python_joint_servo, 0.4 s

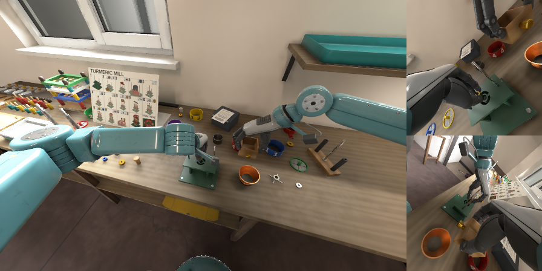R joints 94 56 -86 110 102 -56 -25, 474 -160 155, 1 1 -100, 26 96 1, 56, tips 16 9 125, 21 80 125, 4 81 125. L joints 84 23 -87 115 39 -84 77, 477 11 101, 1 0 -100, -97 26 -1, 6, tips 15 -36 124, 23 -58 126, 6 -56 125. Torso joints 264. Base. Head 0 45. Camera 167 0 521, 71 0 -71, 0 -100 0
right.servo_j([1.642, 0.970, -1.498, 1.912, 1.779, -0.980, -0.443])
right.gripper.move(0.056)
right.move_thumb(0.016, 0.009, 0.125)
right.move_index(0.021, 0.080, 0.125)
right.move_middle(0.004, 0.081, 0.125)
left.servo_j([1.460, 0.401, -1.516, 2.007, 0.684, -1.471, 1.344])
left.gripper.move(0.006)
left.move_thumb(0.015, -0.036, 0.124)
left.move_index(0.023, -0.058, 0.126)
left.move_middle(0.006, -0.056, 0.125)
torso.move(0.264)
base.move(0.000, 0.000, 0.000)
head.move(0.001, 0.785)

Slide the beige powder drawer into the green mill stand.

right.gripper.move(0.041)
right.move_thumb(0.015, 0.018, 0.125)
right.move_index(0.021, 0.076, 0.125)
right.move_middle(0.004, 0.077, 0.124)
left.servo_j([1.452, 0.400, -1.520, 2.000, 0.679, -1.464, 1.342])
left.gripper.move(0.000)
left.move_thumb(0.017, -0.045, 0.121)
left.move_index(0.022, -0.051, 0.123)
left.move_middle(0.006, -0.053, 0.124)
